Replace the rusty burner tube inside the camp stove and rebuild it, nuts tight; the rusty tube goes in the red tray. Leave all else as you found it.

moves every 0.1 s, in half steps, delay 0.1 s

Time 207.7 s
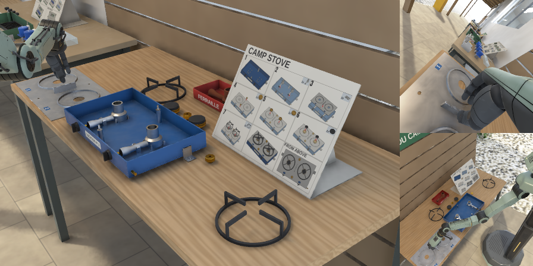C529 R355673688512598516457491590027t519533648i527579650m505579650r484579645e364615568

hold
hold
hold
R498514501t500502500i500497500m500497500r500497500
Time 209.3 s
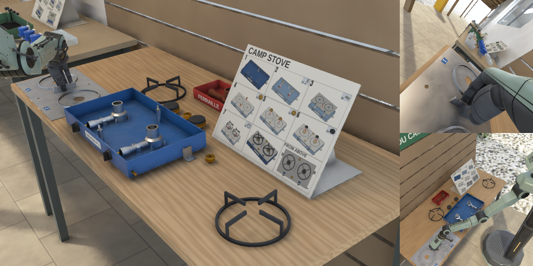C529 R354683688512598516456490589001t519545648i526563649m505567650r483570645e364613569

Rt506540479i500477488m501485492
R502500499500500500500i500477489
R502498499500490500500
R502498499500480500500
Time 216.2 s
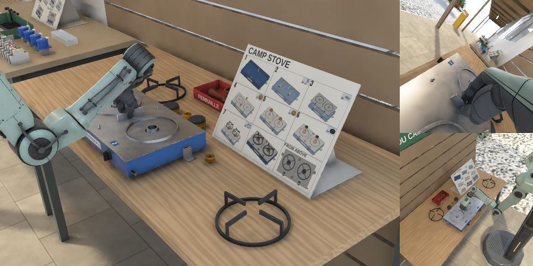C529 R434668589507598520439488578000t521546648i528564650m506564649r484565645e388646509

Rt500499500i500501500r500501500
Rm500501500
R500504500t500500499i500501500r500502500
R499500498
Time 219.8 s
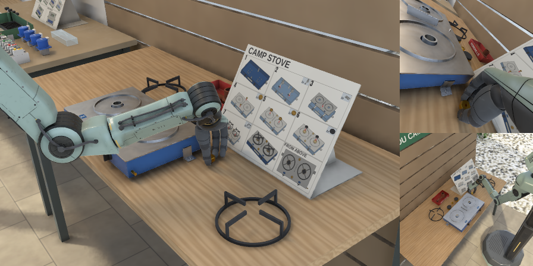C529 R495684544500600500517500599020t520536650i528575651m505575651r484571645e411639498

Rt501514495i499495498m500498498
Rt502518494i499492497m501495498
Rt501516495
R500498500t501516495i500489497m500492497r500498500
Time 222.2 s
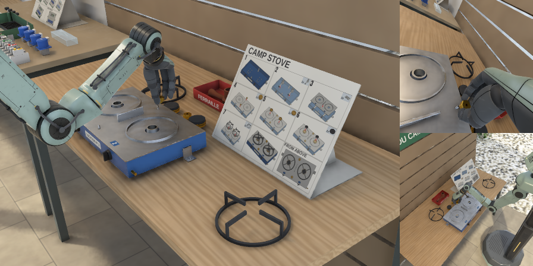C529 R456663603500600499517501599018t519538648i527575649m505575650r484570645e398640520

R500498500
hold
R498500501
R494502500
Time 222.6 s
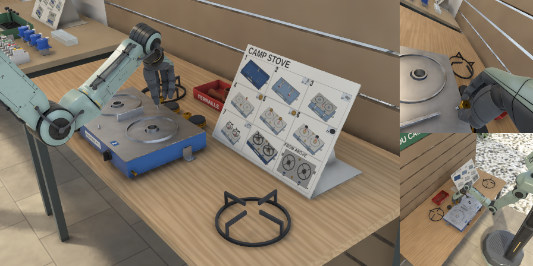C529 R456663603500600500517500599019t519538648i527575650m505575650r484570645e397640520

R488504502
R488504502
R492506501
R497508499
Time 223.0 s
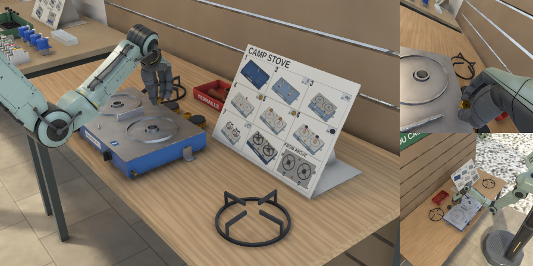C529 R454664604500600500517500599019t519538648i527575650m505575650r484570645e396641520

R500512500
R500514500
R500516500
R500516500t501514496m500494497
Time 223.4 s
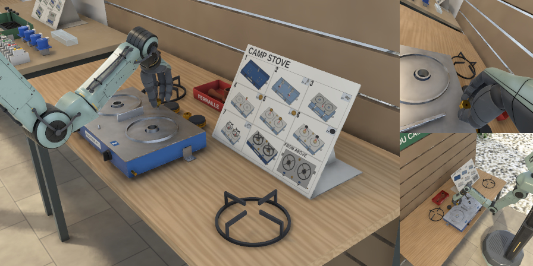C529 R454666604500600500517499599019t520538648i527575649m505575650r484570645e395641519

Rt501516496i499492498
Rt501517495i499491498m500493498
hold
Ri500491497
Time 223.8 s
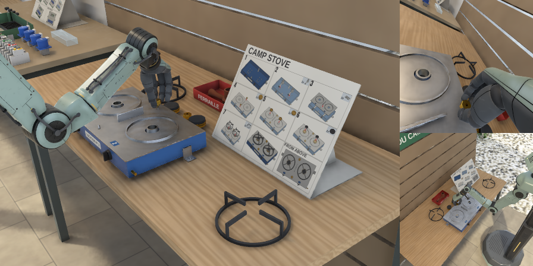C529 R454667603500600500517500599018t519538648i527575650m505575650r484570645e395642519

R500502500t501514496i500492497m501493497
R497502499t500513496i500495498m501494497
R498504501t500512497m501495498
Rt501514496i500494498m500494497
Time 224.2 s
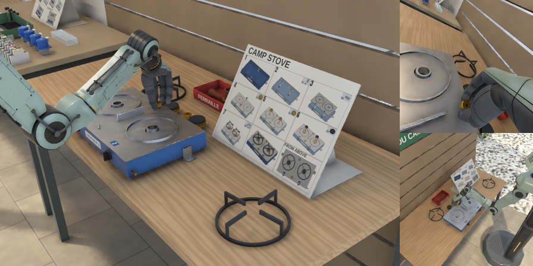C529 R454668603500600500517500599018t519538648i527574649m505575650r484570645e395642519

R498506501t501516495i500493498m500493497
Rt501518495i499492498
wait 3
R501502502
hold
R500502500
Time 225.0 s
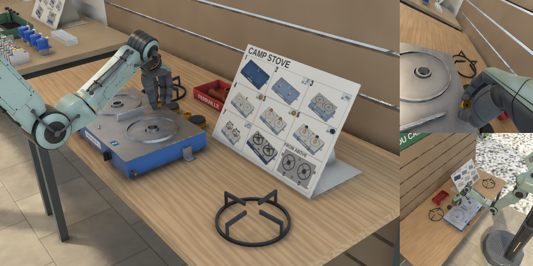C529 R454668604500600500517500599018t519538649i527574649m505575649r484570645e395642519

R500500500
R502500499
R499498498
R497500499t500511496i500495498m501494498
R500502500t500511497i500494498
R500506500
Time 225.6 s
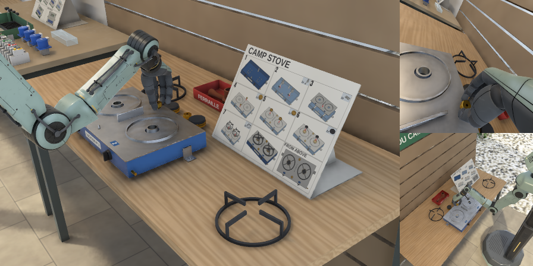C529 R454668603500600500517500599019t519538648i527575649m505575650r484570645e395642519

R499506498
R499508498t501514496i500493498
R497508499t501515495i500492498m500493497
R497504499t501517495i500491498
R498504501m501492498
Rm501492497
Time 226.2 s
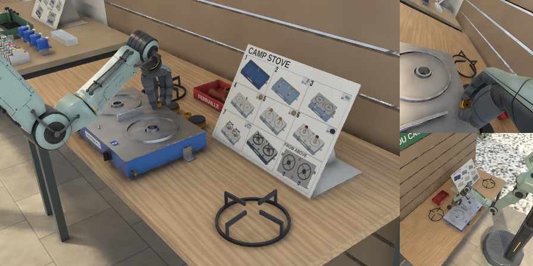C529 R454668603500600500517500599018t519538648i527574650m505575650r484570645e395642519

R498506501
R500508500
hold
R498508501
R497506503
hold
R499504503
R499502504
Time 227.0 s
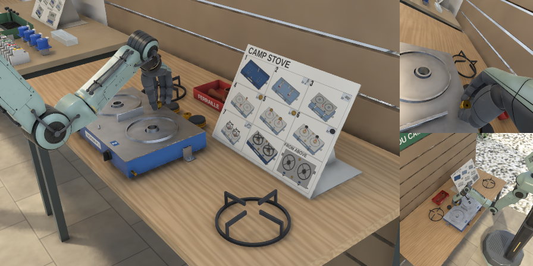C529 R454668604500600500517500599018t519538648i527574649m505575649r484570645e395642519

hold
R501500504
hold
R501502502
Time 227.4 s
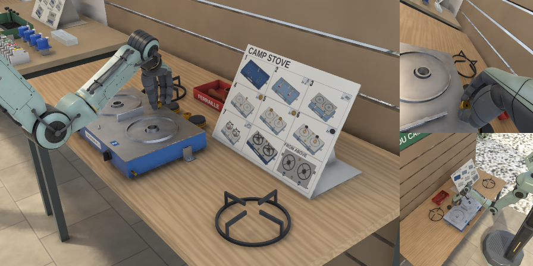C529 R454668604500600500517500599018t519537649i527573649m505574649r484570645e395641519

R500504500
hold
R501506502
hold
R502504499
R504502499
R504504499
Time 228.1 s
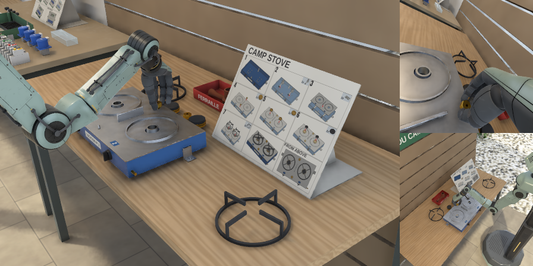C529 R454668604500600500517500599018t520537649i527574650m505574649r484570645e395642519

R503502497
R503500495
R504502494
R503500495
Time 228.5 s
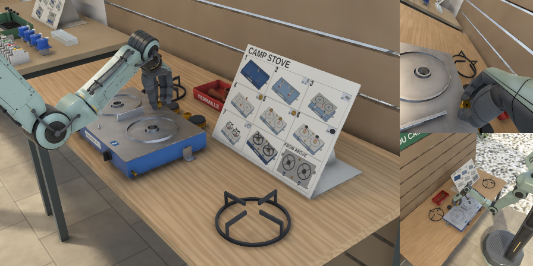C529 R454668603500600500517500599018t520538648i528575650m505575649r484570645e395642519

R499500498
R500504500
hold
R499506498t500514495i499492497m501493498
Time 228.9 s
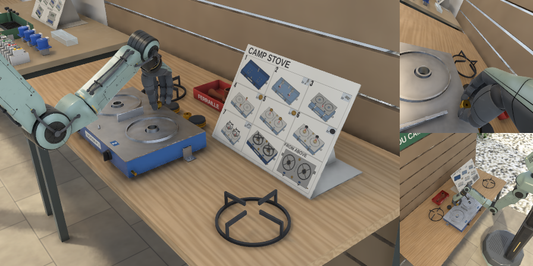C529 R454668603500600500517500599018t520539648i528575650m505576650r484570645e395642519

Rt500516495i499490497m501492498
R501508497i499491497
R501506496
R496504495
hold
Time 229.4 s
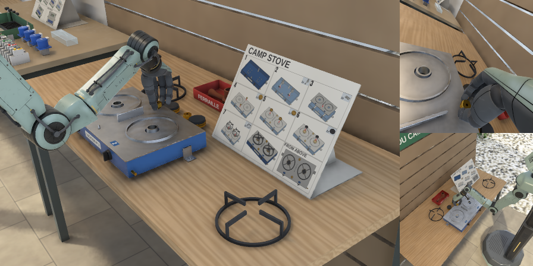C529 R454668603500600501517499599018t520539648i527575650m506576650r484570645e395642518

R501506497
R502508499
hold
hold
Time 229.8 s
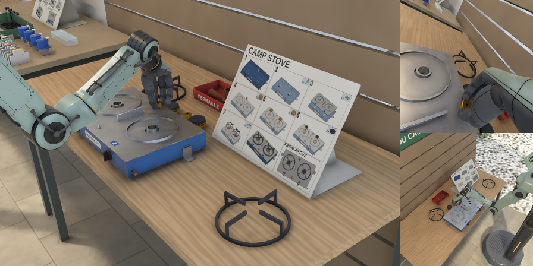C529 R454668603500600501517499599018t520539648i527575649m506576650r484570645e395642519

R499510498
R497508499
R497504499
R499506498
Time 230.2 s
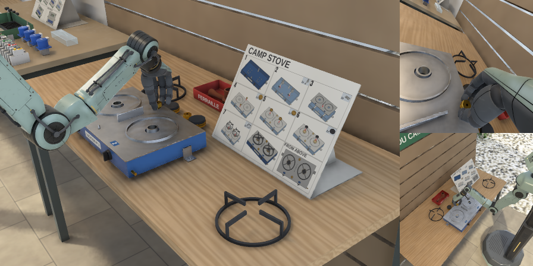C529 R454668603500600500517499599018t520539648i527575649m506576650r484570645e395642519

hold
R499508498
hold
R500508500
R498506501
R494504502
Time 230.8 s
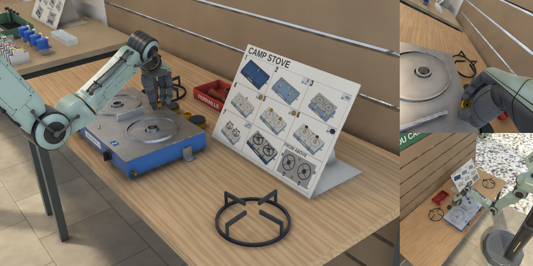C529 R454668603500600500517500599018t520538648i527575649m506575650r484570645e395642519

hold
R494502502
R497502503
R499504503
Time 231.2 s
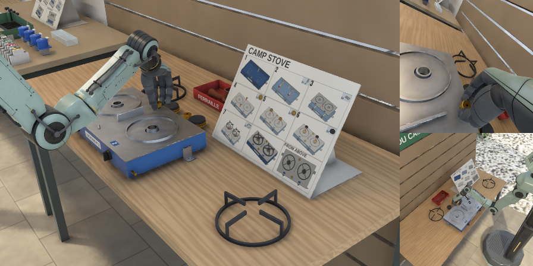C529 R454668603500600500517500599018t519538648i527574649m506575650r484570645e395642519

R499506503
hold
R498508501
R499508503
R499504504
R498504507
